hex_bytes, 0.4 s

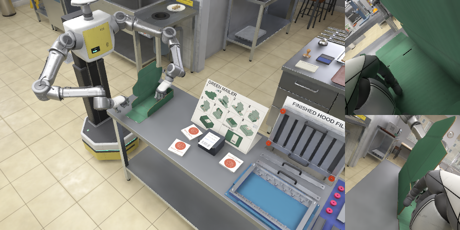R -337 1196 1366, 18 94 30, 69 -34 64, 39, tips 13 13 128, 16 89 130, 7 47 80, -11 43 71. L -90 1239 1504, -5 100 -6, 64 8 77, 20, tips 16 -26 120, 17 -78 124, 7 -47 80, -11 -43 71. Base. Camera 1245, 0 68 73, 100 1 0

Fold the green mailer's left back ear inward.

8109298EF8367886849F9800800800800800800800800800800800800800800800800800800AE3800800800800800800800800800800800800800800800
